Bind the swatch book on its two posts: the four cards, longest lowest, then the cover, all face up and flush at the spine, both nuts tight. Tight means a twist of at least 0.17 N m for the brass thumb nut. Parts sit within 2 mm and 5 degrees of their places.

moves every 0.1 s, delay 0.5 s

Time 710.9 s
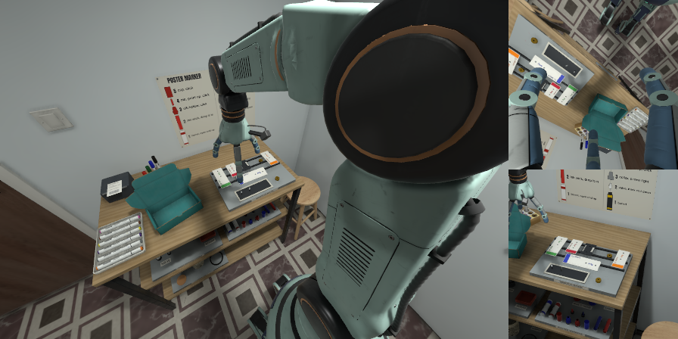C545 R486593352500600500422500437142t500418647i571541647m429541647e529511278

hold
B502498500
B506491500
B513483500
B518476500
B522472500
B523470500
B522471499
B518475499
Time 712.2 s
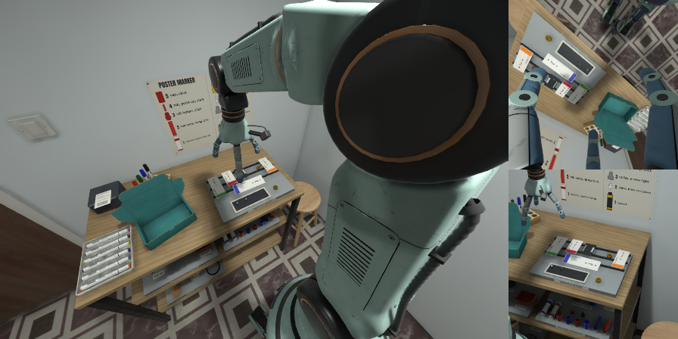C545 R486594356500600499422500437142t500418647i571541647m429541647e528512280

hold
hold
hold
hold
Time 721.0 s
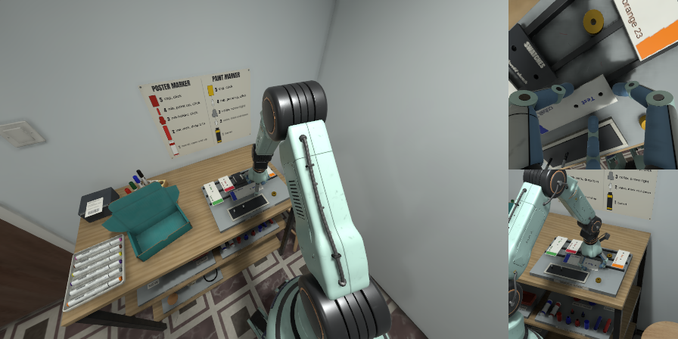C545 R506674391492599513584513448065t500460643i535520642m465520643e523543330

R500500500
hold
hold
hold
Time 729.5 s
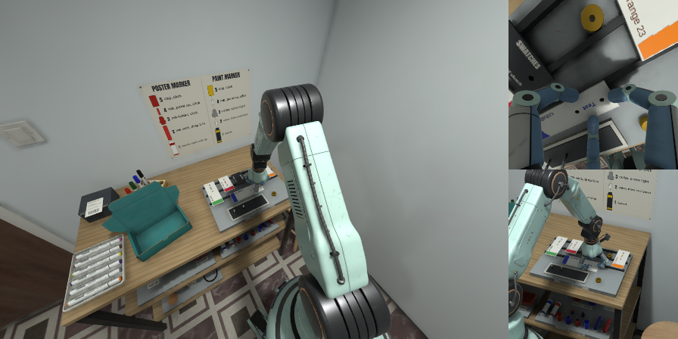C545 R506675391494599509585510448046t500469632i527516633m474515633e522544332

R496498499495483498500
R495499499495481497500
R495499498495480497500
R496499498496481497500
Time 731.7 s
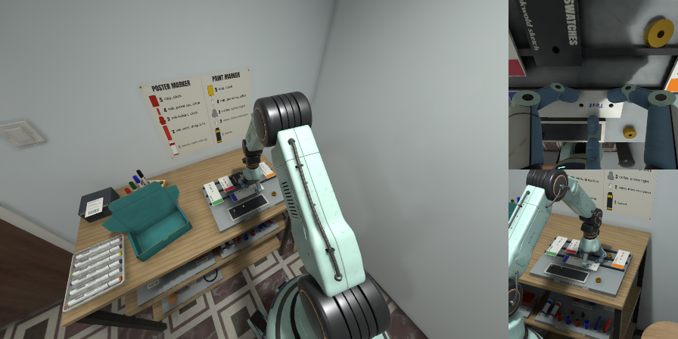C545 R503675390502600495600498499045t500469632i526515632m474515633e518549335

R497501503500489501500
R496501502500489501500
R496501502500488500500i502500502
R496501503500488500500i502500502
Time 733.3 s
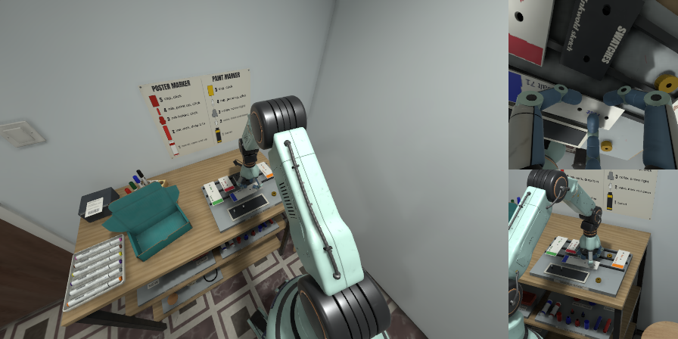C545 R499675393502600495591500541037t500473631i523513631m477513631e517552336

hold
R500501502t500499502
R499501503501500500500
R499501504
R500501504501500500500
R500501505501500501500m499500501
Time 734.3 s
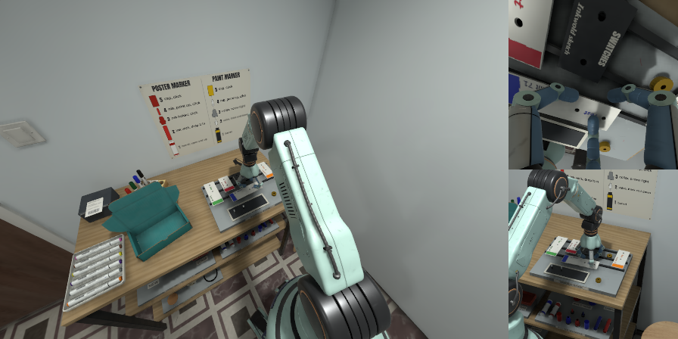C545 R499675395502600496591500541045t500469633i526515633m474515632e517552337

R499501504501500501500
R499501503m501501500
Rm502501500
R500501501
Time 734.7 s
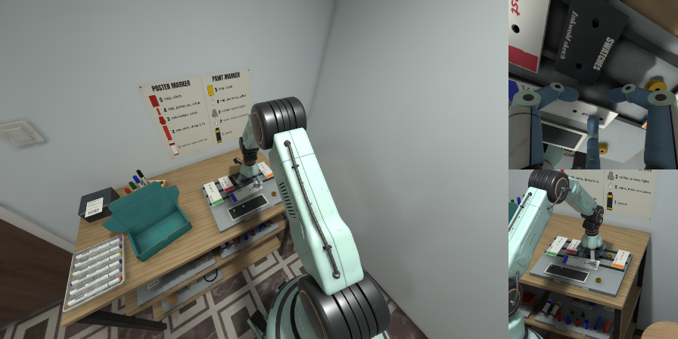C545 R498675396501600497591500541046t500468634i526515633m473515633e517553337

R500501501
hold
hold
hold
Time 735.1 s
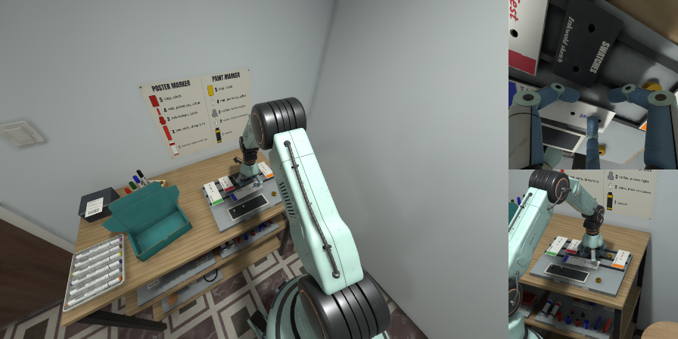C545 R498675398500600498591501541046t500469633i526515633m473515632e517553337

R500500500
R500499500
R500496500
R500494499
R500493496500502500500
R499493492500505500500
R498493486500510499500
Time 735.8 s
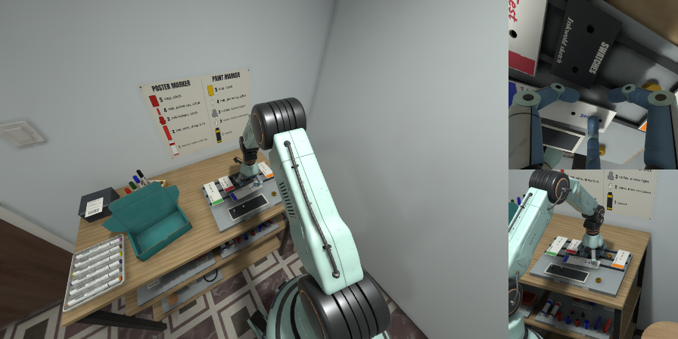C545 R498675398500600498591501541045t500469633i526515633m474515632e517553337

R498494479500514499500
R498495476500516499500
R498496475499516499500
R498497476499516499500
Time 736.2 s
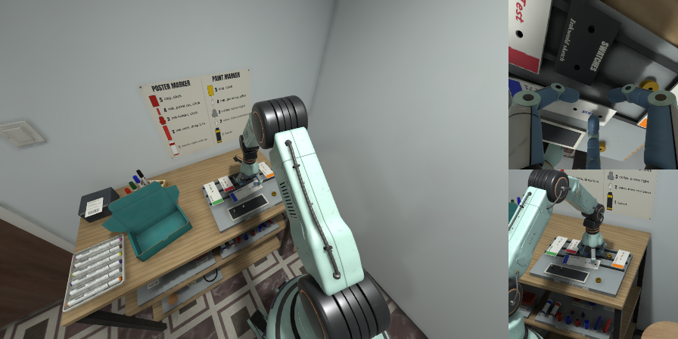C545 R498673397500600498592501540045t500469633i526515633m474516633e517551336

R498497479499514499500
R499498486500509500500
R499499493500505500500
R500500497
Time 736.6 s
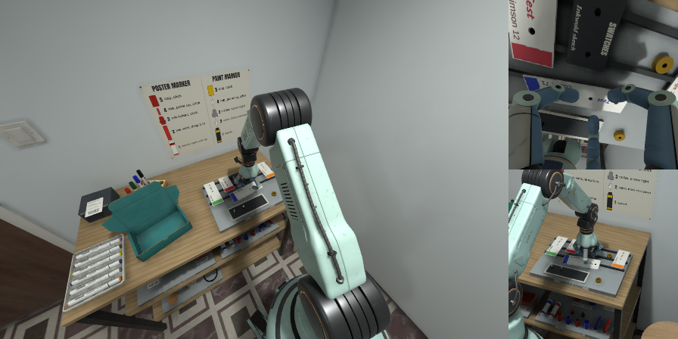C545 R498670389501600498598499522045t500469633i526515633m474516633e517546331

hold
hold
Rm499500500
Rt500494505i505503505m494503505
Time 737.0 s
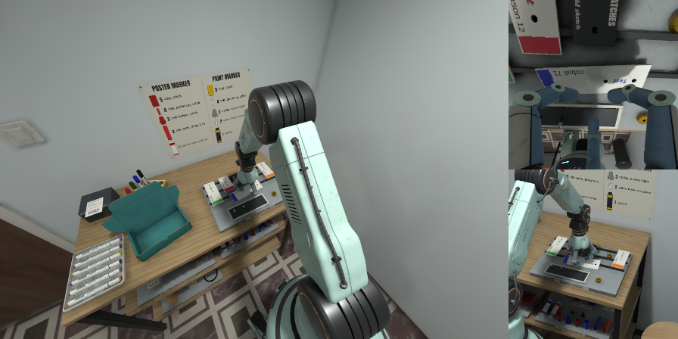C545 R497669380501600498600499502045t500469633i526515633m474516633e516541327

Rt500481513i519511514m481511514
Rt500462514i530517514m470517514
Rt500461508i534519508m466519508
Rt500471502i523513502
Rt500484498i516509498m484509498
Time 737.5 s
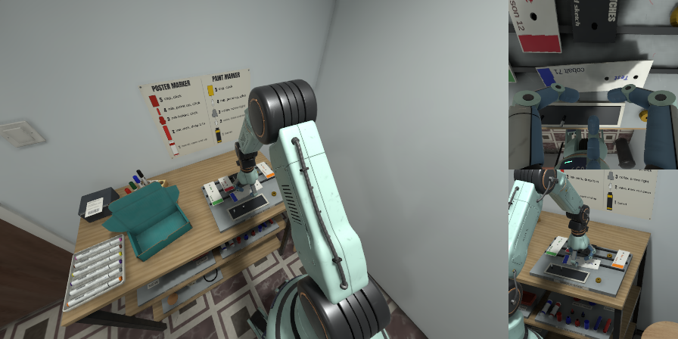C545 R497669380502600497600498500046t500469633i527516633m473516633e516541326

hold
Rt500496499
Rt500499500m499501500
hold
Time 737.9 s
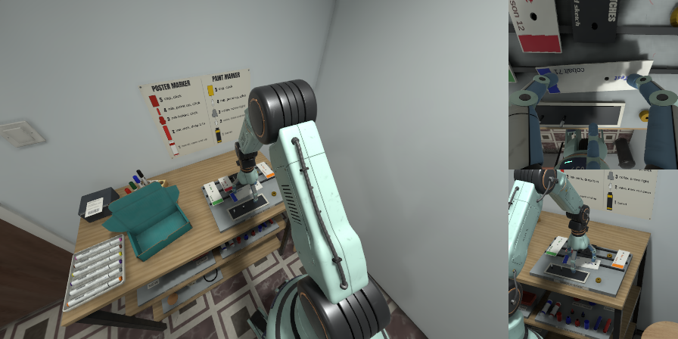C545 R497669380502600497600498500124t500429648i560535648m440535648e516541326

hold
R500501499499501500500
R500503499499502500500
R500504499
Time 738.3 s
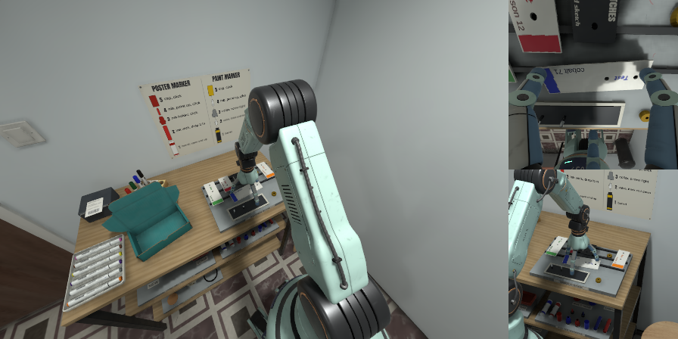C545 R497669380502600497600498500142t500417647i571541646m429541646e516541326

R500504500
R500503500
R500503500
hold
R500501500
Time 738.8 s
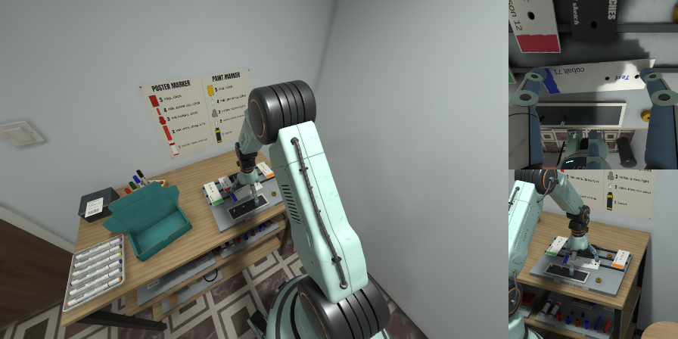C545 R497670379502600497600498499142t500418647i571541646m429541647e516542327

R500501500
R500501500500499500500
R501500500500497500500
R501500500500495500500
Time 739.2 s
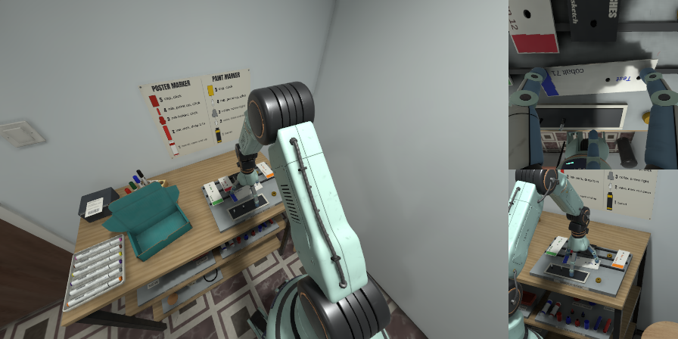C545 R497671379502600496600498499142t500418647i571541646m429541647e516542328

R501500500500494500500
R501500500500494500500
R502500500500495501500t500501499
R501500500500496501500i500500501
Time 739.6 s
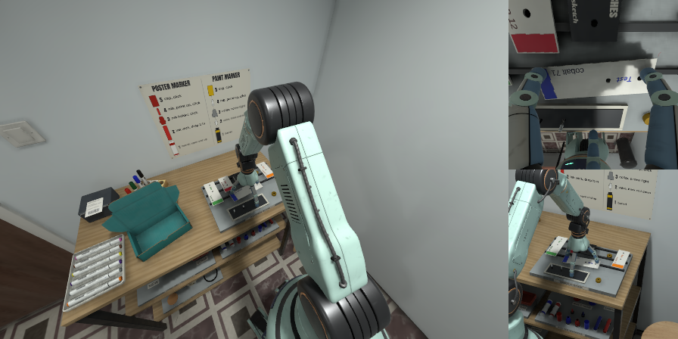C545 R497671379502600497600498500142t500418647i571541646m429541647e516542328

R501500500499497500500t500499500
Rt500499500
R500501500500500500500
hold
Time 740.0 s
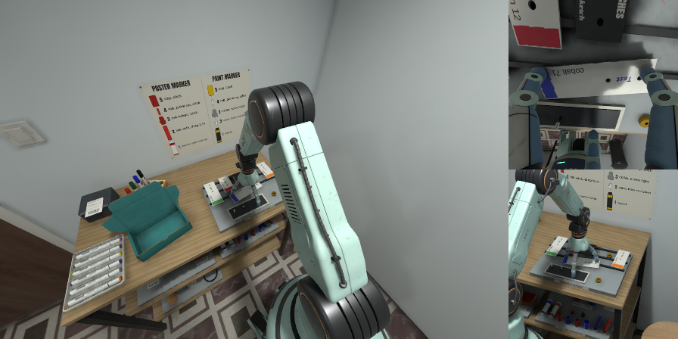C545 R497671379501600497600499508142t500418647i571541646m429541647e516542328

R500500500
hold
Ri499500500
hold
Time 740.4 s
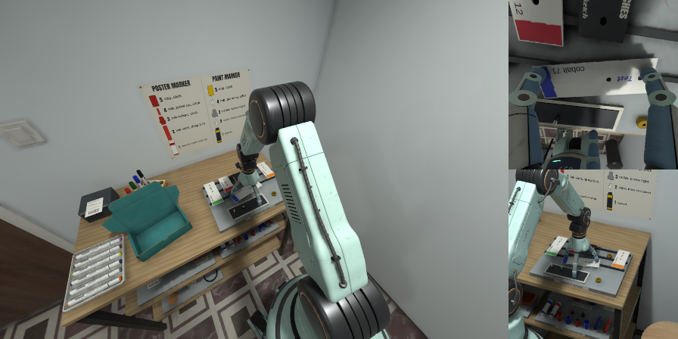C545 R498671379501600496599499512142t500418646i572541647m429541647e516542328

R501501500500499500500
R501501500500497500500i499499500
R502501500500495500500
R502500500499494500500i499499500
R502500500499493500500
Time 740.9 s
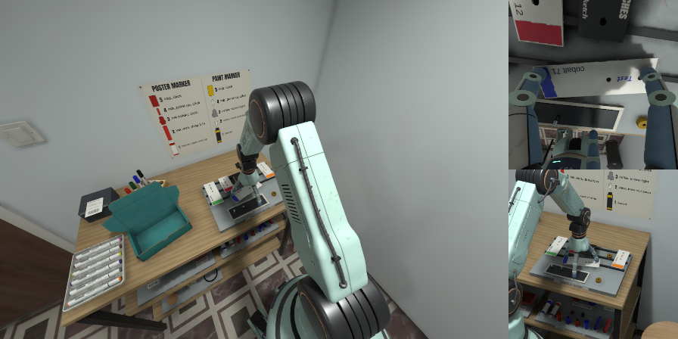C545 R498671379501600497599499512142t500418646i571541647m429541647e516542328

R502501500500492500500
R502501500500491500500
R502500499499491500500
R502500500499493501500
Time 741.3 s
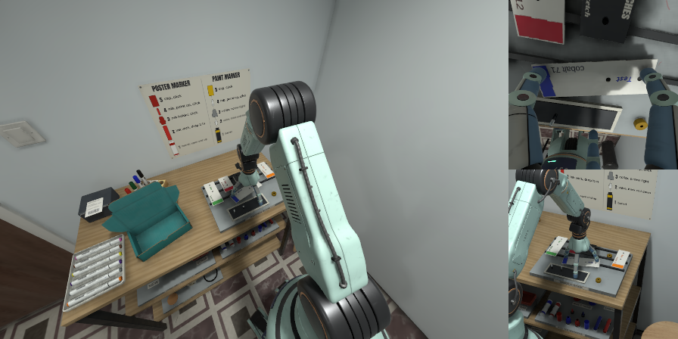C545 R498671379501600497599499517142t500418646i571541646m429541647e516542328

R501500500500495501500
R501500500500496500500
R500501500500497500500
R500501500
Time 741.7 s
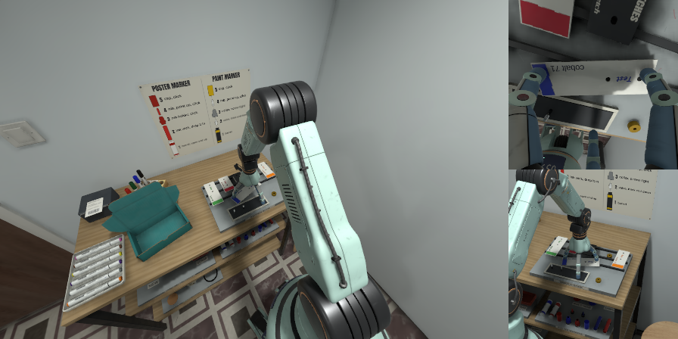C545 R499671379502600497596499529142t500418646i571541646m429541647e517542328

Ri500499501
hold
hold
R500498500
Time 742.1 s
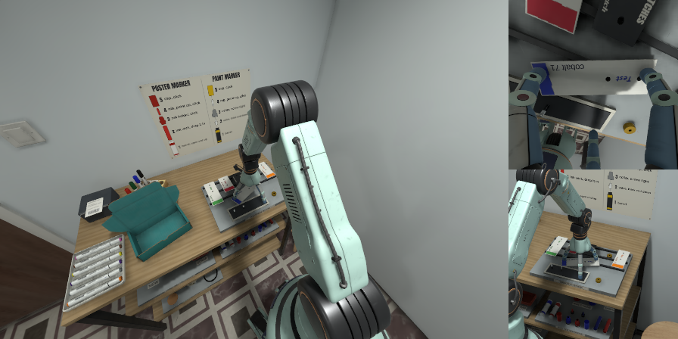C545 R500671379501600497593500536142t500418646i571541646m429541647e517542328

R500496500
R500495500
R500495500i500501499
hold
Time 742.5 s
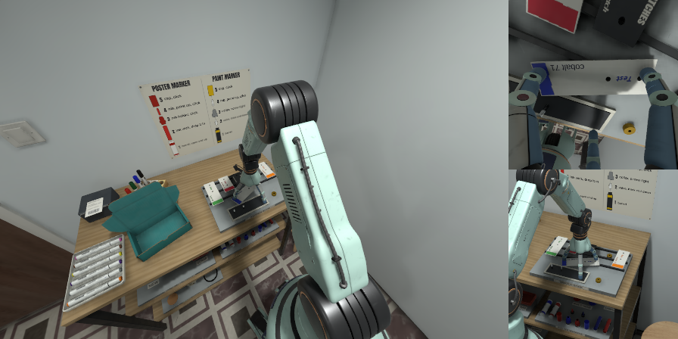C545 R500671379501600497593500537142t500418646i571541647m429541647e517542328

hold
hold
R500500501t500513500i490494500m510494500
R500500502500501500500i489493500
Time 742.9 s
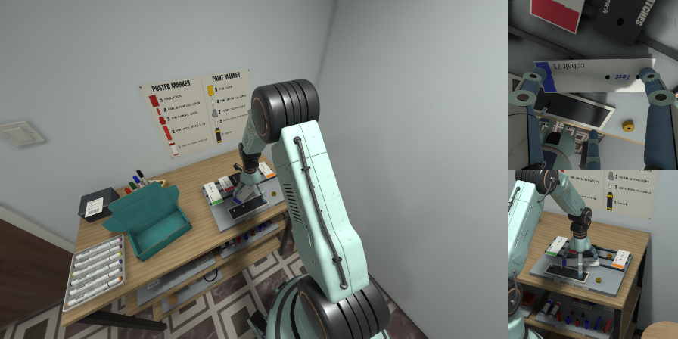C545 R500670379501600497593500537142t500418646i571540647m429541647e518541327

R501500503500503500500t500511500i490494500m509495500
R501500505500505500500t500507500i490494500m509495499
R501500507501507500500t500505500i490494500m509494500
R501500508501508500500t500505500i490494500m509494500
R501499508501507500500t500505500i490494500m510494500
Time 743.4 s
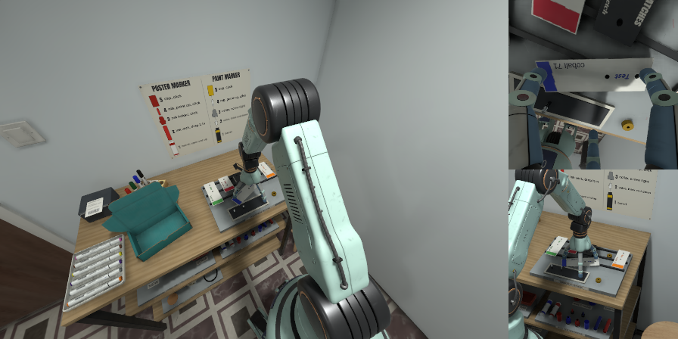C545 R500669379501600497593500537142t500421647i568540647m432540647e518541327

R501500507501507500500t500507500i490494500m510495500
R501500507501508500500t500508500i491495500m510495500
R502499508501508500500t500509500i496498500m504498500
R502499508501507500500t500509500i497499500m504497500
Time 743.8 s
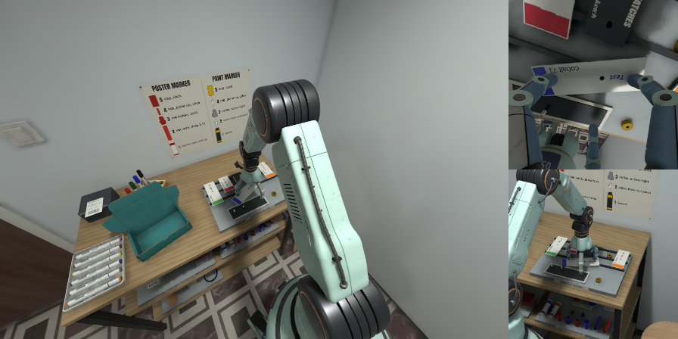C545 R500669381501600497595500530112t500435647i554531647m445532647e518541328

R501500508501507500500t500509500
R501500508501508499500t500501500i494496499m507496499
R501500508501508499500t500512498i481489495m520489495
R501500507501507500500t500506499i494496499m507496499
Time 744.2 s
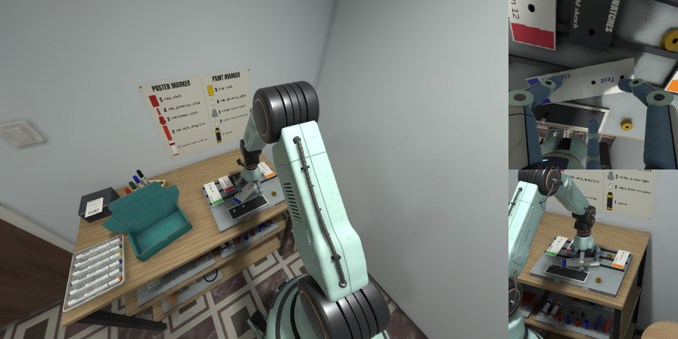C545 R501669385501600498598500519089t500443647i542524647m456525647e518542329

R501500507501507500500t500501500i506503501m494503501
R501500508501507500500
R501500508501507500500
R501500507501507500500
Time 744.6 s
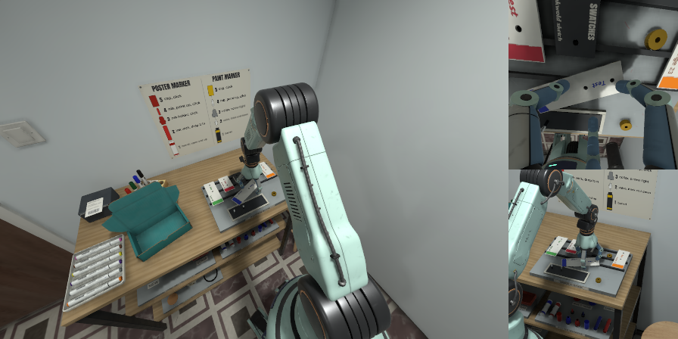C545 R501669388501600500600499507076t500452647i539523647m461522647e519544330

R501500506501506499500m499501500
R501502504501504499500
R500503502500502500500
hold
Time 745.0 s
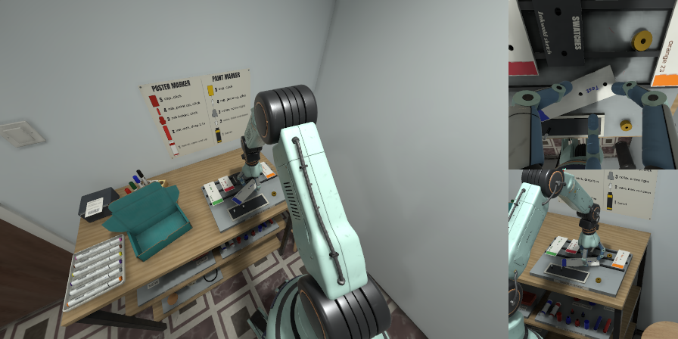C545 R502669392501600501600499496070t500456646i536521646m464521646e519545331

hold
R500500500
hold
hold
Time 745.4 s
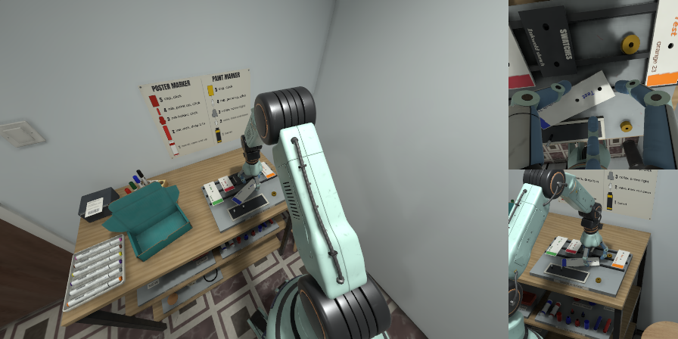C545 R502669394502600502599498487074t500455646i539522646m461522646e519546332

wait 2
R500501500
R500502500
R500504500
R499506500
R499507500501500501500
R499507500
R500505500
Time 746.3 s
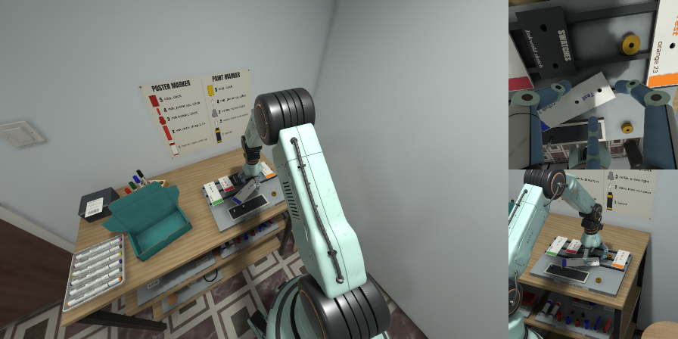C545 R502670394502600502599498487074t500455646i539522646m461523646e519547333

R500503500
hold
hold
hold
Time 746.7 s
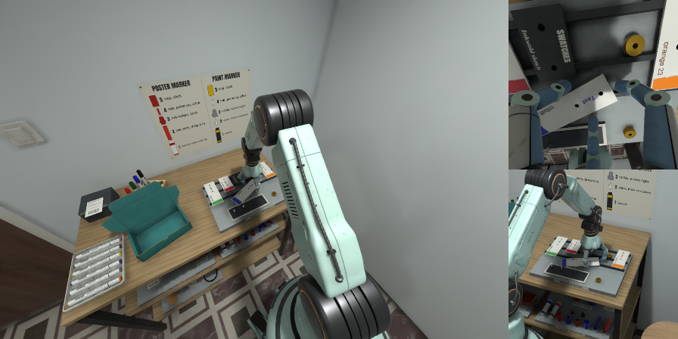C545 R502672394501600502599499487075t500455646i539522646m461523646e518548334

Rt500505500i496498500m504498500
hold
Rt500505500i496498500m504498500
Rt500505500i496498500m504497500
Rt500505500i496498500m504497500
Ri496498500m504497500
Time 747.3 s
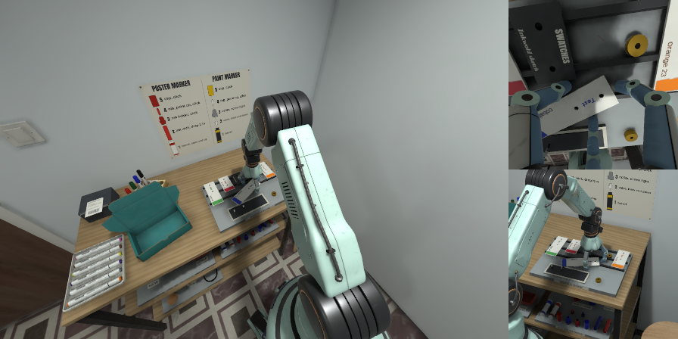C545 R502674394501600502599499487074t500455646i539522646m461523646e518548334

Ri497498499m504498499
Rt500503499i496497499m505497499
hold
hold
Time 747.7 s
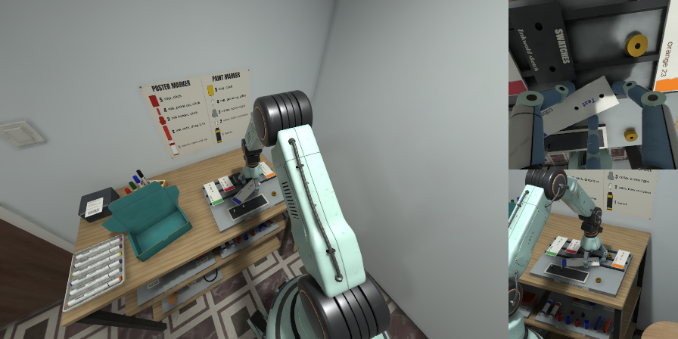C545 R502674394501600502599499487063t500462647i534520647m465520647e518548334

R500499500i496498499
R500497500
R500493500
R500489500
R500485500
R500481499500498500500
R499481497500495500500
